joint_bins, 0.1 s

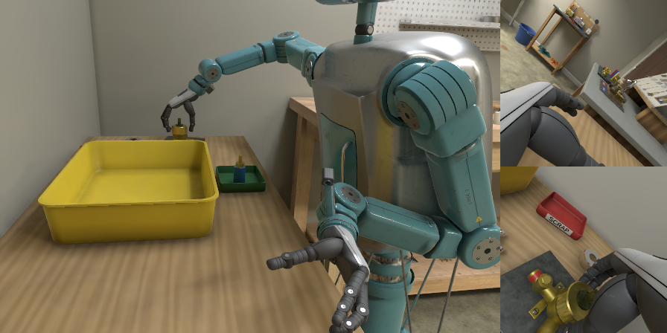R joints 15 101 -17 101 85 -37 20, 512 -526 72, -1 -1 -100, 100 -8 -1, 61, tips 15 9 125, 21 85 126, 4 84 126. L joints -19 -1 -6 144 105 74 -22, 362 399 78, 88 46 -13, 47 -87 17, 96, tips 15 12 123, 21 -106 124, 4 -106 125. Torso joints 168. Base. Camera 522 797 390, -19 -93 -33, -98 18 4

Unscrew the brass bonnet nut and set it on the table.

118 125 142 135 102 109 172 162 128 128 128 128 128 128 128 128 128 128 128 128 128 128 128 128 255 128 128 128 128 128 128 128 128 128 128 128 128 128
